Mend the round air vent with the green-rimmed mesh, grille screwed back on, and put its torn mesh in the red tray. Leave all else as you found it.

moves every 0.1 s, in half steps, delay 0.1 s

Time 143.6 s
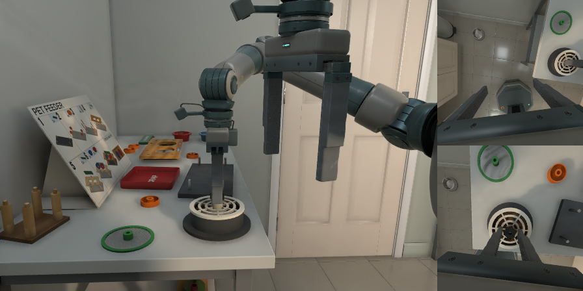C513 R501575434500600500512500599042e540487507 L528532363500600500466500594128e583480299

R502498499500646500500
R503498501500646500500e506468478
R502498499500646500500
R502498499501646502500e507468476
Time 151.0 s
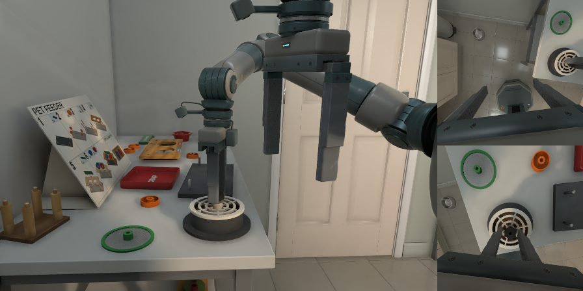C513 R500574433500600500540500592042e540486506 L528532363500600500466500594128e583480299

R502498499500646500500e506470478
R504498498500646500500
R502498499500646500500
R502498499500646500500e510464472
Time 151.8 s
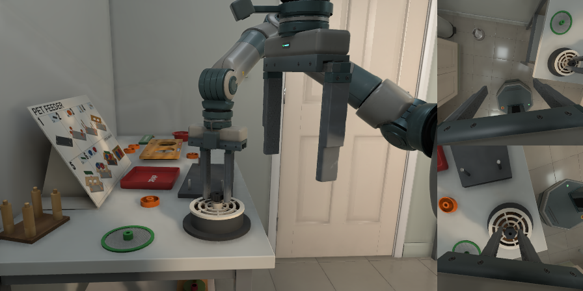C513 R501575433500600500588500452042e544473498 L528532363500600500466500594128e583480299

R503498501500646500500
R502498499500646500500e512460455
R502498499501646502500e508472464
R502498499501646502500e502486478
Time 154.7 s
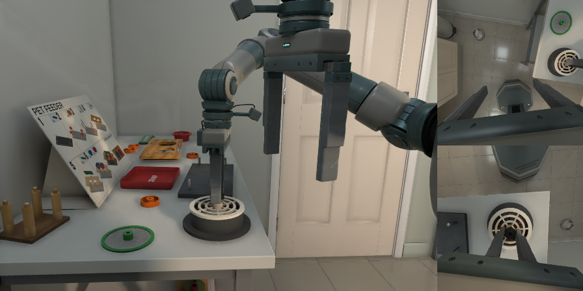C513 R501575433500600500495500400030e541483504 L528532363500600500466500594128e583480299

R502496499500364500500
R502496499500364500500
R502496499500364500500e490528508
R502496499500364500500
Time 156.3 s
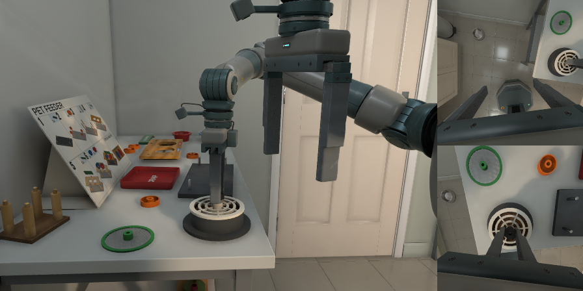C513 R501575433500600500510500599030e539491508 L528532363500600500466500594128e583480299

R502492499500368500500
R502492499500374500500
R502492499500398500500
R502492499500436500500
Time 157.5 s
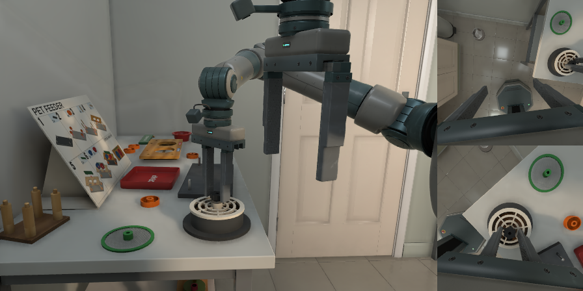C513 R500574434500600499430501571043e539492509 L528532363500600500466500594128e583480299

R504498498500602500500e500486488
R503498501500624500500
R503498501500638500500
R503498501500644500500e506474485
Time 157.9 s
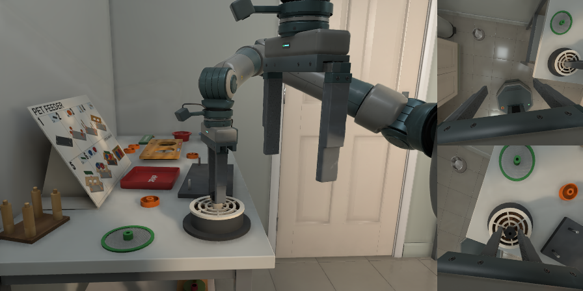C513 R500574434500600500480500598043e539489508 L528532363500600500466500594128e583480299

R504498498500646500500
R502498499501646502500e505474484
R502498499500646500500
R502498499500646500500
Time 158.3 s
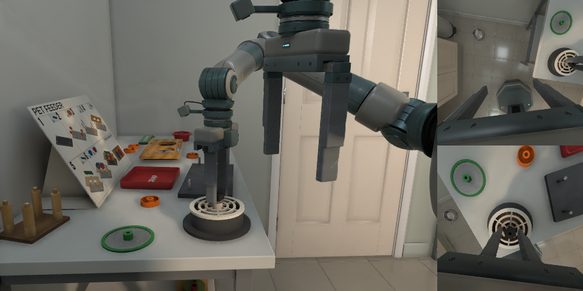C513 R500574434500600500558500581043e541484505 L528532363500600500466500594128e583480299

R502498499500646500500
R502498499500646500500e508464473
R504498498501646502500
R504498500500648500500
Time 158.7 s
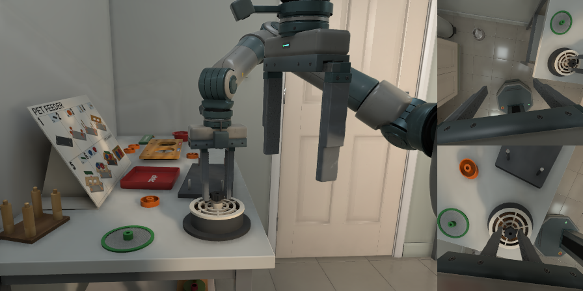C513 R500574433500600500599500513043e543478502 L528532363500600500466500594128e583480299

R504498500501646502500e511462466
R502496499500646500500
R502498499500646500500
R502498499500646500500
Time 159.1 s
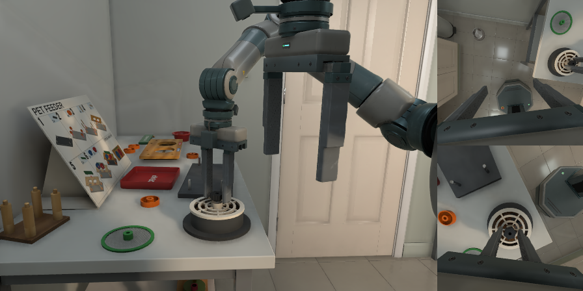C513 R501574433500600500576500435043e545472497 L528532363500600500466500594128e583480299

R502498499501646502500e513458452
R502496499501646502500e508470464
R502496499501646502500e502486478
R503498501500648500500e497498490
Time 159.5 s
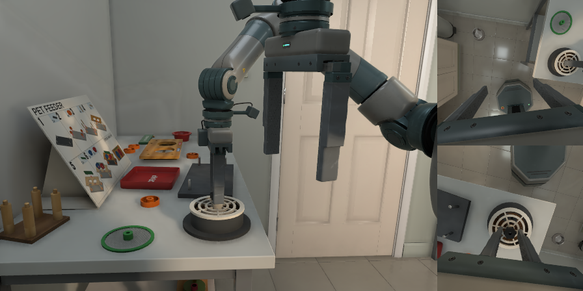C513 R500574433500600500504500400043e548464491 L528532363500600500466500594128e583480299

R503500501500646500500e494504494
R502498499500646500500e495506498
R504498498500636500500e490518510
R504498498500622500500e485530522
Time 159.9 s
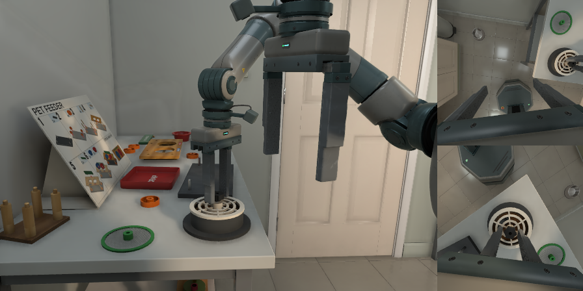C513 R500575434500600500429500430043e548464490 L528532363500600500466500594128e583480299

R504498498500584500500e485530522
R503498501500546500500
hold
hold
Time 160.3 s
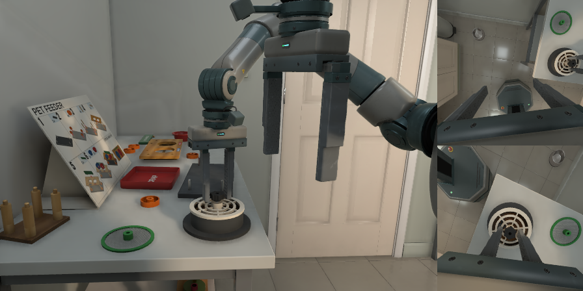C513 R500575434500600500405500469043e547467494 L528532363500600500466500594128e583480299

hold
hold
R502498499500500500460
R502498499500500500460
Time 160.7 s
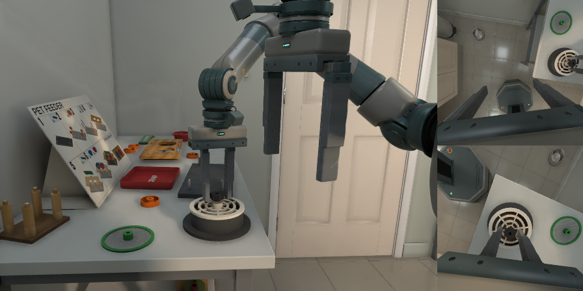C513 R501575434500600500405500469040e547467494 L528532363500600500466500594128e583480299

R502498499500500500469
hold
R504498498500484500500e487522509
R504498498500456500500e476552536
R502498499500420500500e470574549
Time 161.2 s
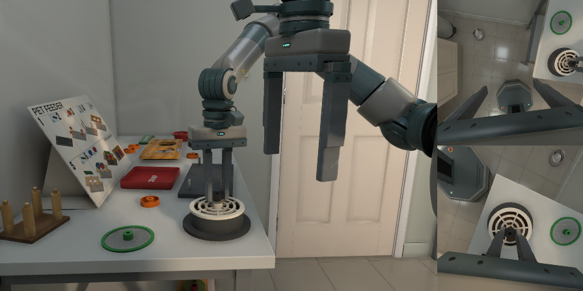C513 R501575434500600500406500466030e546468494 L528532363500600500466500594128e583480299

R502498499500392500500
R502498499500374500500e478558530
R502498499500366500500
R502498499500364500500
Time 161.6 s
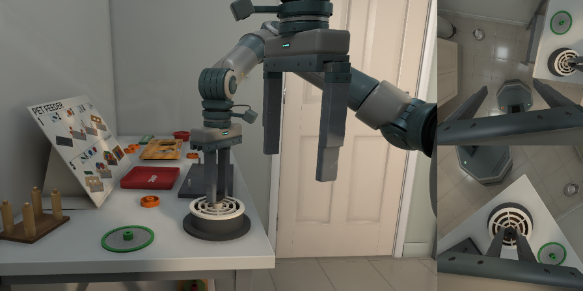C513 R500575434500600500441500419030e543478502 L528532363500600500466500594128e583480299

R502498499500366500500
R502498499500368500500
R502498499500366500500
R502498499500366500500
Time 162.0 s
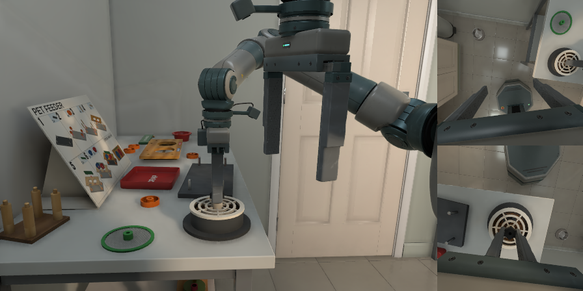C513 R500575433500600500513500401030e541483504 L528532363500600500466500594128e583480299

R502498499500364500500e488532511
R502498499500364500500
R502498499500362500500
R502498499500362500500e490530508
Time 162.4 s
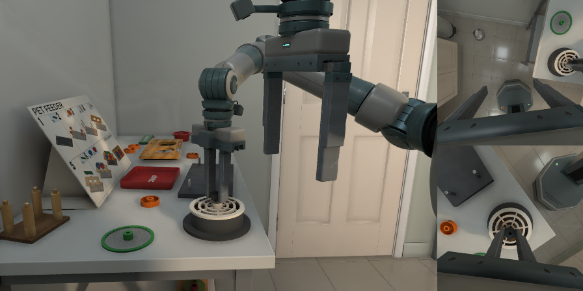C513 R500574433500600500578500438030e540487506 L528532363500600500466500594128e583480299

R502498499500362500500
R502498499500364500500
R502498499500364500500e496508500
R502498499500364500500
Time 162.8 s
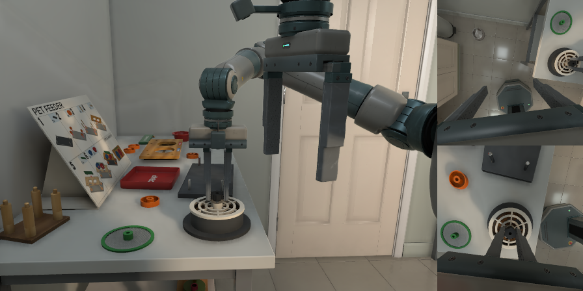C513 R501574433500600500599500511030e539491508 L528532363500600500466500594128e583480299

R502498499500362500500
R502498499500362500500
R502496499500362500500e498502496
R502496499500364500500e501490493
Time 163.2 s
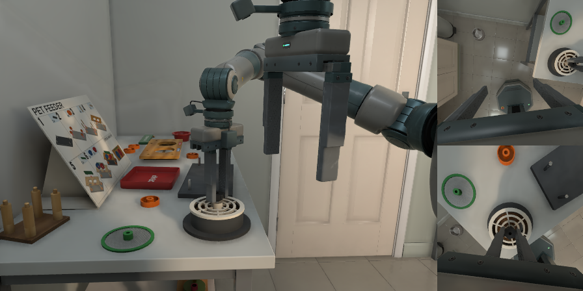C513 R501574433500600500563500577030e539492508 L528532363500600500466500594128e583480299

R502496499500364500500
R502494499500364500500
R502494499500362500500e499494494
R502494499500366500500
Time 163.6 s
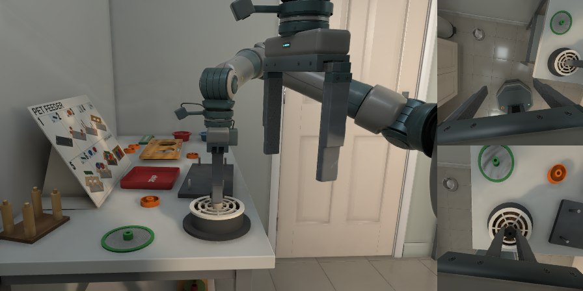C513 R501574433500600500491500600030e539492508 L528532363500600500466500594128e583480299

R502494499500374500500
R502496499500398500500
R502496499500436500500
hold
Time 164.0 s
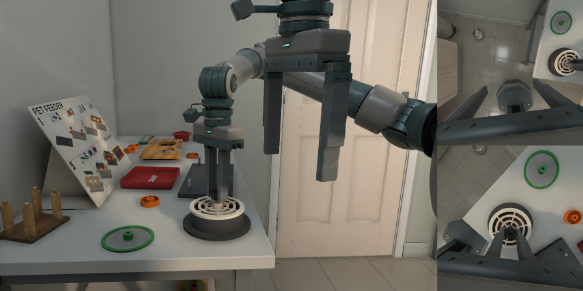C513 R500574434501600499431501572030e539492508 L528532363500600500466500594128e583480299

hold
hold
hold
R502478499
R499460503501502502500
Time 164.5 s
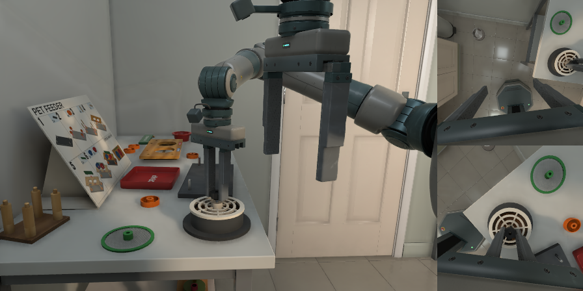C513 R500574434501600499426501567030e539492508 L528532363500600500466500594128e583480299

R484448513501514502500
R468450529500526500500
R450462541500538500500e503500505
R439478551502544499500e501506506
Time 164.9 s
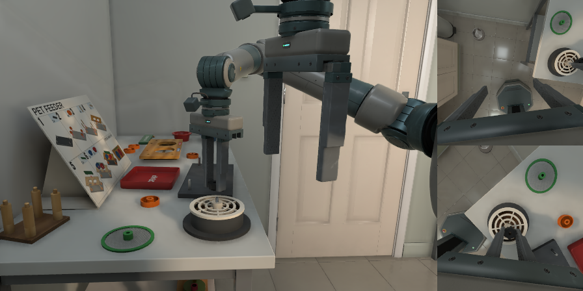C513 R498567435500600499430500571030e540489509 L528532363500600500466500594128e583480299

R436490553503546501500e497512504
R435496556503548501500
R434498554501548502500
R434504554501548502500
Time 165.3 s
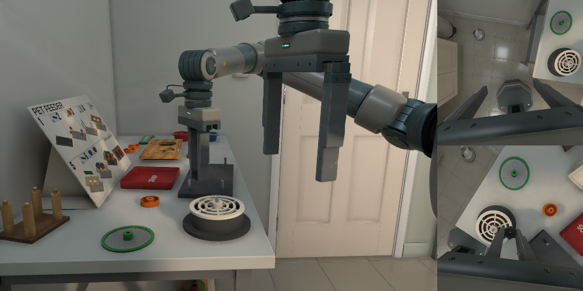C513 R488565444501600500450501587030e541490510 L528532363500600500466500594128e583480299

R439522551501544502500
R445544546501540502500
R463570532501528502500
R480586518e484524491
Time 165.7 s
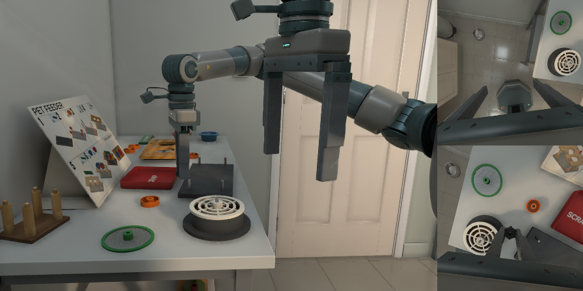C513 R477568453501600500474500597030e540492510 L528532363500600500466500594128e583480299

R495590507e486520492
R503584501
R504566498
R504548498
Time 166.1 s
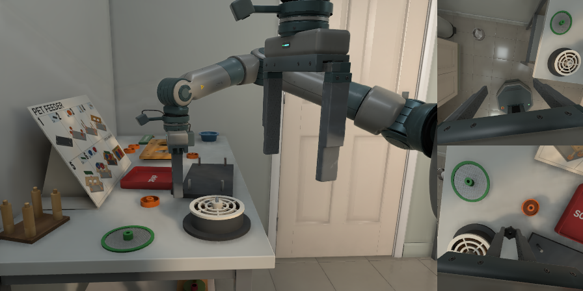C513 R474582455500600500481500598030e538496509 L528532363500600500466500594128e583480299

R502534499
R502526499e492506490
R502516499
hold
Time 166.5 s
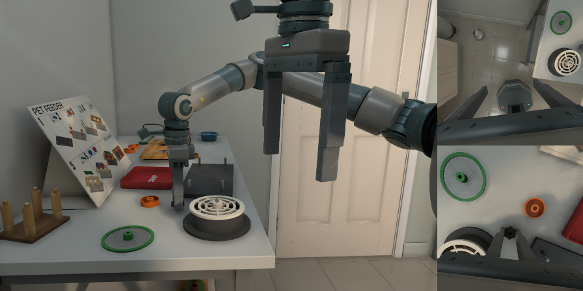C513 R474590455500600500481500598030e536498509 L528532363500600500466500594128e583480299

R504500498
hold
hold
R504500498500500500512
hold
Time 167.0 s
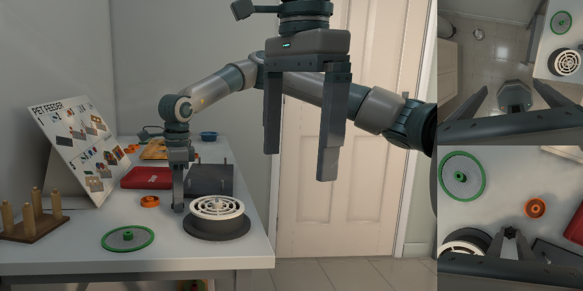C513 R474591455500600500480500598030e536498509 L528532363500600500466500594128e583480299

hold
hold
R502486499
R502466499
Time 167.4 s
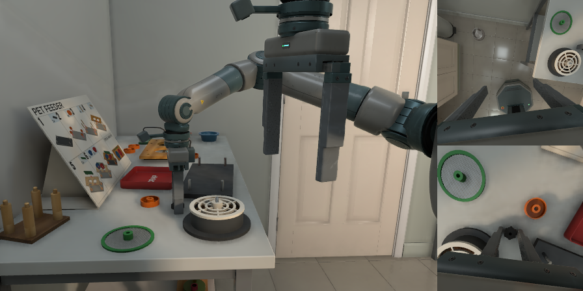C513 R474591455500600500480500598042e536498509 L528532363500600500466500594128e583480299

R502438499
R502410499
R515400490
R536406474
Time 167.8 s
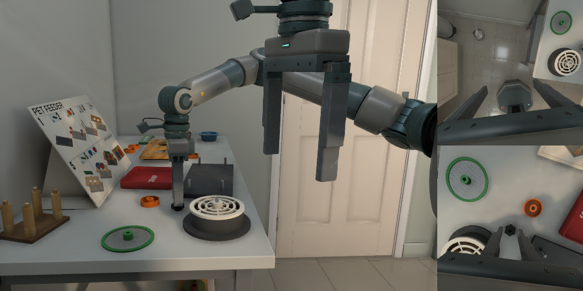C513 R474584455500600500480500598042e538495509 L528532363500600500466500594128e583480299

R563430452
R586460432
R600482420e507474487
R605494417
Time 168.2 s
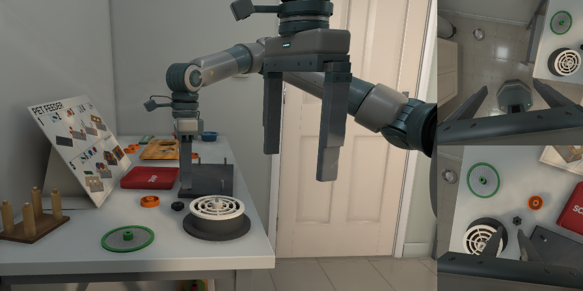C513 R482571449499600500480500598042e541487509 L528532363500600500466500594128e583480299

R593496424
R577498440
R552498458
R530498476
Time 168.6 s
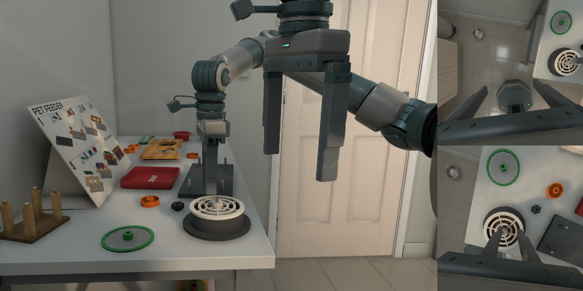C513 R497570436499600500480499598042e542483506 L528532363500600500466500594128e583480299

hold
hold
hold
R504514498
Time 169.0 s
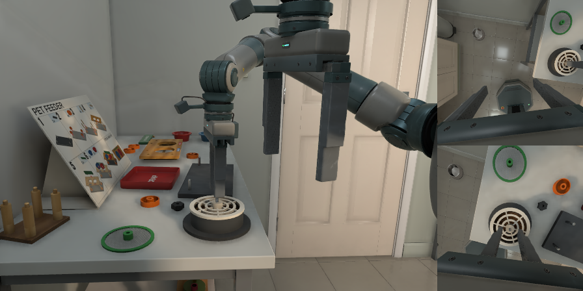C513 R501571433500600500480500598042e542482505 L528532363500600500466500594128e583480299

R504530498
R504544500
R502544499
R502530499
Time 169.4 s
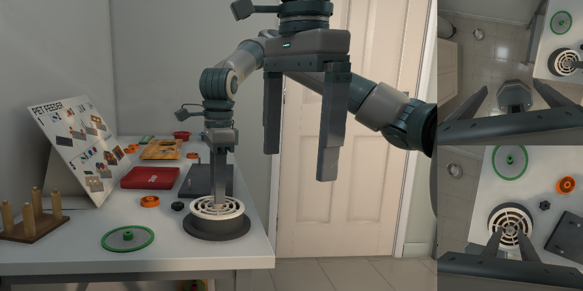C513 R501575433500600500480500598042e541483505 L528532363500600500466500594128e583480299

hold
hold
hold
R503498501500500500479
hold
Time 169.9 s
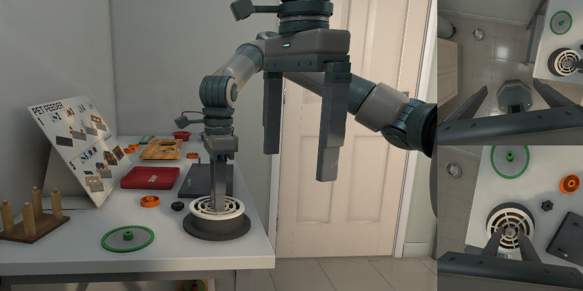C513 R501579433500600500480500598042e540485504 L528532363500600500466500594128e583480299

hold
hold
R502496499
R504480498500500500494
R502460499
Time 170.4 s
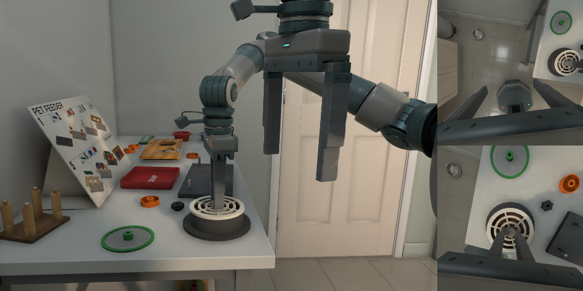C513 R501579434500600500480500598026e540485504 L528532363500600500466500594128e583480299

R502438499
R501428506
R499432535e521492530
R496446568
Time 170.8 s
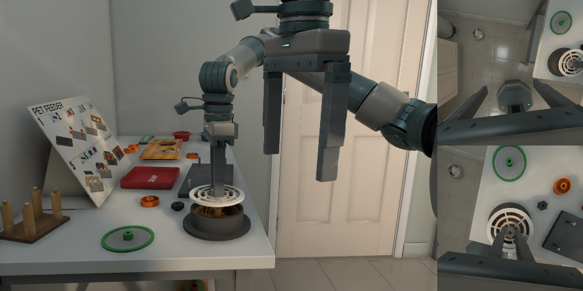C513 R500569434500600500480500598026e542482505 L528532363500600500466500594128e583480299

R493466604
R491484626
R490494636
R489496638
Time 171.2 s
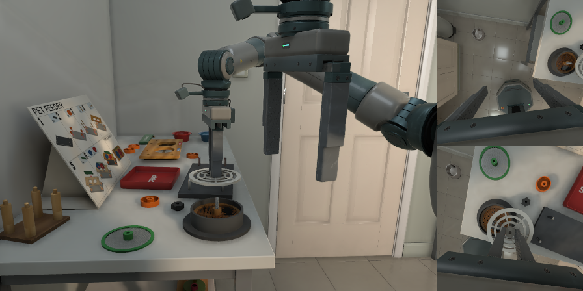C513 R499564451500600499480501598026e549484517 L528532363500600500466500594128e583480299

R487496639e547554581
R488496641
R489498643
R488498641
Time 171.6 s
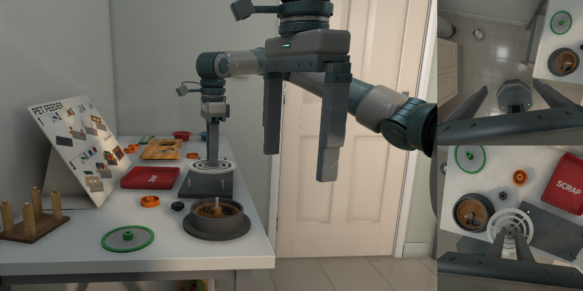C513 R497564474500600499480501598026e557492531 L528532363500600500466500594128e583480299

R490500640
R489508634
R491530612
R494558585
